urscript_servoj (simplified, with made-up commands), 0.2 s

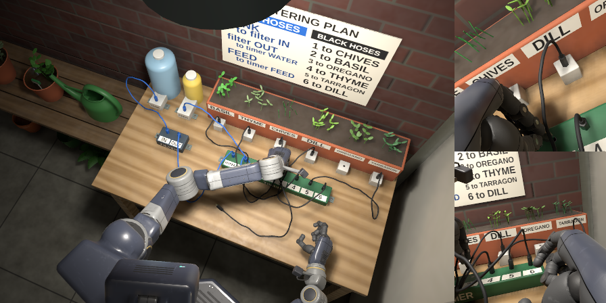R joints 46 3 -35 104 63 -49 -9, 530 -125 962, 39 76 -52, 89 -17 42, 26, tips 16 18 106, 17 75 108, 6 44 74, -10 40 66, -21 39 59. L joints 11 65 -59 64 24 -84 66, 660 83 945, 1 -11 -99, -91 -41 4, 0, tips 14 -38 125, 24 -47 125, 6 -53 125, -10 -42 60, -21 -41 54. Torso joints 587. Base. Camera 90 -176 2372, 31 29 -91, 66 -75 -2
right: servoj([0.8053, 0.0603, -0.6048, 1.8157, 1.0930, -0.8545, -0.1536])
right: rq_move(185)
right: set_thumb([0.016, 0.018, 0.106])
right: set_index([0.017, 0.075, 0.108])
right: set_middle([0.006, 0.044, 0.074])
right: set_ring([-0.010, 0.040, 0.066])
right: set_little([-0.021, 0.039, 0.059])
left: servoj([0.1889, 1.1400, -1.0302, 1.1172, 0.4170, -1.4595, 1.1527])
left: rq_move(255)
left: set_thumb([0.014, -0.038, 0.125])
left: set_index([0.024, -0.047, 0.125])
left: set_middle([0.006, -0.053, 0.125])
left: set_ring([-0.010, -0.042, 0.060])
left: set_little([-0.021, -0.041, 0.054])
set_torso([0.587])
set_base([0.000, 0.000, 0.0000])

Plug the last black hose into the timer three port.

left: set_thumb([0.015, -0.045, 0.123])
left: set_index([0.023, -0.046, 0.124])
left: set_middle([0.007, -0.050, 0.125])
left: set_ring([-0.010, -0.041, 0.060])
set_base([0.000, 0.000, -0.0001])
